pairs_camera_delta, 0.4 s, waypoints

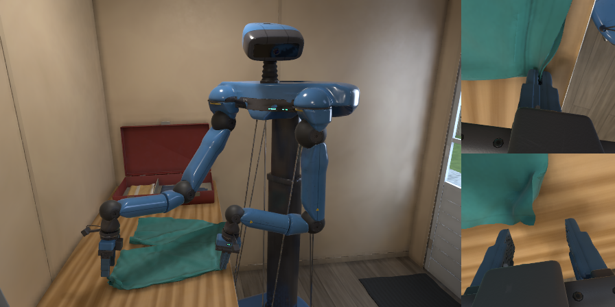R -451 422 1113, -11 98 17, 12 18 -98, 61. L -30 447 1215, -20 95 24, 98 18 11, 3. Base. Camera 785, -2 -96 -27

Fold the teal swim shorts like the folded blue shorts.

R: position x=+8 y=+34 z=+14 rotation rx=+2.8 ry=+5.7 rz=-2.3 | L: position x=+0 y=-1 z=+0 grip=-2 | base forward=+0 left=+0 turn_left=+0.0
